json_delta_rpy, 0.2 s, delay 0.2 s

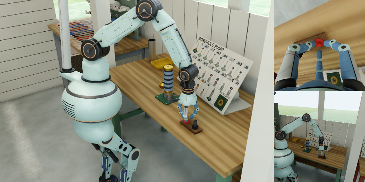R 130 -491 46, 1 0 -100, 91 42 1, 29, tips 0 -21 147, 20 12 147, -19 12 147. Base. Camera -880 -1169 880, 61 62 -49, 69 -72 -6

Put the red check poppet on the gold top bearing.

{"arm": {"position": {"x": -0.2, "y": 0.0, "z": -1.6}, "grip": 0.14, "thumb": {"thumb_x": 0.0, "thumb_y": 1.2, "thumb_z": 0.8}, "index": {"index_x": -1.3, "index_y": 0.1, "index_z": 0.0}, "middle": {"middle_x": 0.2, "middle_y": -0.9, "middle_z": 0.8}}}
